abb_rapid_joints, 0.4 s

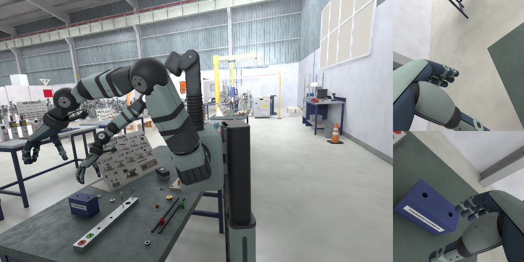R joints 138 10 9 92 -18 -23 -45, 567 -109 142, -1 0 -100, 60 80 0, 69, tips 12 -1 106, 18 79 106, 3 81 105, -10 83 102. L joints 166 20 30 99 42 -30 -18, 522 194 340, 0 0 -100, -100 0 0, 81, tips 13 10 103, 18 -89 104, 3 -89 105, -11 -90 102. Torso joints 720. Base. Camera 67 818 518, -2 -98 -19, -100 3 -6
T_ROB_R: MoveAbsJ [137.9,10.2,9.4,92.3,-17.6,-23.4,-45.3], vmax, fine, tool0;
T_ROB_R: g_MoveTo 68.5;
T_ROB_R: Set_thumb [12.3,-1.4,105.6];
T_ROB_R: Set_index [17.7,78.9,105.8];
T_ROB_R: Set_middle [3.4,80.6,105.3];
T_ROB_R: Set_ring [-10.3,82.5,101.9];
T_ROB_L: MoveAbsJ [166.4,20.3,30.0,99.1,41.8,-29.9,-18.1], vmax, fine, tool0;
T_ROB_L: g_MoveTo 80.6;
T_ROB_L: Set_thumb [12.6,10.3,103.3];
T_ROB_L: Set_index [17.8,-89.0,104.3];
T_ROB_L: Set_middle [3.4,-89.5,105.3];
T_ROB_L: Set_ring [-10.6,-90.1,102.1];
Set_torso [719.9];
Set_base [0.0,0.0,0.0];

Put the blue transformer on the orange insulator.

T_ROB_R: MoveAbsJ [127.8,4.6,13.9,80.1,-21.6,-29.0,-49.1], vmax, fine, tool0;
T_ROB_R: g_MoveTo 50.4;
T_ROB_R: Set_thumb [12.8,7.2,105.6];
T_ROB_R: Set_index [17.7,75.2,106.2];
T_ROB_R: Set_middle [3.4,78.1,105.3];
T_ROB_R: Set_ring [-10.3,82.4,101.9];
T_ROB_L: MoveAbsJ [166.6,20.4,30.0,99.2,41.8,-29.9,-18.1], vmax, fine, tool0;
Set_base [-0.1,0.2,0.0];
